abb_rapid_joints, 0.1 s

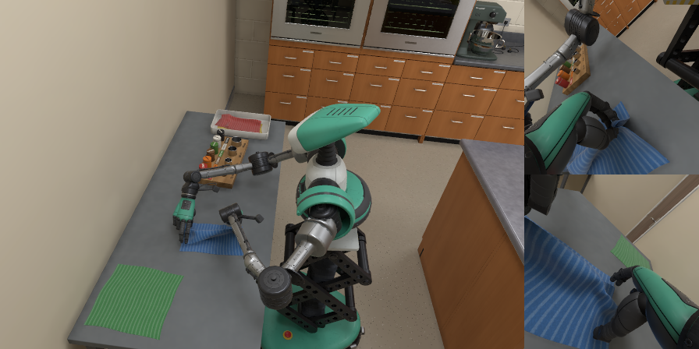R joints 62 8 -50 68 77 -69 -52, 550 99 23, 5 17 -98, -1 99 17, 88, tips 15 -4 124, 24 100 125, 6 99 125, -10 40 66, -21 39 60. L joints 76 65 -76 130 95 -57 -32, 358 92 58, 4 0 -100, -1 100 0, 0, tips 14 -42 122, 24 -55 125, 6 -55 124, -10 -43 56, -22 -42 51. Torso joints 229. Base. Camera 223 1144 1190, 4 -78 -62, -99 -10 7
T_ROB_R: MoveAbsJ [62.5,7.8,-50.0,67.7,77.4,-69.0,-52.4], vmax, fine, tool0;
T_ROB_R: g_MoveTo 88.3;
T_ROB_R: Set_thumb [15.5,-4.0,124.0];
T_ROB_R: Set_index [23.8,99.5,125.3];
T_ROB_R: Set_middle [6.1,99.0,125.1];
T_ROB_R: Set_ring [-9.8,40.1,66.0];
T_ROB_R: Set_little [-21.3,39.0,59.6];
T_ROB_L: MoveAbsJ [76.0,65.5,-76.5,129.7,95.2,-57.1,-32.3], vmax, fine, tool0;
T_ROB_L: g_MoveTo 0.0;
T_ROB_L: Set_thumb [14.2,-41.5,122.4];
T_ROB_L: Set_index [23.7,-55.2,124.8];
T_ROB_L: Set_middle [5.9,-54.9,124.2];
T_ROB_L: Set_ring [-9.7,-42.5,56.1];
T_ROB_L: Set_little [-21.8,-41.8,51.3];
Set_torso [229.1];
Set_base [0.0,0.0,0.0];

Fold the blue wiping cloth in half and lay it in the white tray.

T_ROB_R: MoveAbsJ [61.6,9.3,-49.5,68.9,77.8,-69.2,-52.8], vmax, fine, tool0;
T_ROB_R: g_MoveTo 95.9;
T_ROB_R: Set_thumb [17.5,-13.0,122.0];
T_ROB_R: Set_index [23.7,98.9,125.3];
T_ROB_R: Set_middle [6.0,99.2,125.1];
T_ROB_R: Set_ring [-9.9,40.1,65.6];
T_ROB_R: Set_little [-21.1,38.9,59.6];
T_ROB_L: MoveAbsJ [76.2,64.7,-76.5,129.6,94.7,-57.2,-31.5], vmax, fine, tool0;
T_ROB_L: Set_thumb [16.5,-53.5,117.6];
T_ROB_L: Set_index [22.5,-48.5,122.6];
T_ROB_L: Set_middle [5.6,-49.0,121.3];
T_ROB_L: Set_ring [-10.2,-42.0,56.4];
T_ROB_L: Set_little [-21.3,-41.5,51.6];
